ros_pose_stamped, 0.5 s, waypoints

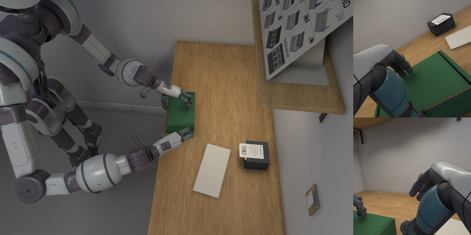R 717 -92 1034, 14 78 -61, 84 24 49, 61, tips 21 17 153, 30 98 155, 6 98 155. L 641 124 952, 24 1 -97, -95 -21 -24, 103, tips 22 4 153, 30 -119 155, 6 -119 154. Base. Camera 916 -831 2220, -16 56 -81, 96 28 0
right_pose: {position: {x: 0.7170, y: -0.0917, z: 1.0342}, orientation: {x: -0.460, y: -0.771, z: -0.412, w: 0.154}}
right_gripper: {position: 0.0606}
right_thumb: {thumb_x: 0.0215, thumb_y: 0.0175, thumb_z: 0.1531}
right_index: {index_x: 0.0300, index_y: 0.0984, index_z: 0.1545}
right_middle: {middle_x: 0.0061, middle_y: 0.0985, middle_z: 0.1545}
left_pose: {position: {x: 0.6413, y: 0.1237, z: 0.9522}, orientation: {x: -0.774, y: 0.622, z: -0.091, w: 0.081}}
left_gripper: {position: 0.1030}
left_thumb: {thumb_x: 0.0216, thumb_y: 0.0044, thumb_z: 0.1530}
left_index: {index_x: 0.0299, index_y: -0.1190, index_z: 0.1546}
left_middle: {middle_x: 0.0060, middle_y: -0.1190, middle_z: 0.1543}
base: {forward: 0.0000, left: 0.0000, turn_left: 0.000}

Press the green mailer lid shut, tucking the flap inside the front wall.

right_pose: {position: {x: 0.7169, y: -0.0913, z: 1.0325}, orientation: {x: -0.460, y: -0.771, z: -0.412, w: 0.155}}
right_gripper: {position: 0.0604}
right_thumb: {thumb_x: 0.0208, thumb_y: 0.0175, thumb_z: 0.1531}
right_index: {index_x: 0.0300, index_y: 0.0981, index_z: 0.1542}
right_middle: {middle_x: 0.0062, middle_y: 0.0981, middle_z: 0.1545}
left_pose: {position: {x: 0.6457, y: 0.1248, z: 0.9869}, orientation: {x: -0.774, y: 0.621, z: -0.091, w: 0.081}}
left_gripper: {position: 0.1015}
left_thumb: {thumb_x: 0.0206, thumb_y: 0.0023, thumb_z: 0.1530}
left_middle: {middle_x: 0.0056, middle_y: -0.1186, middle_z: 0.1549}
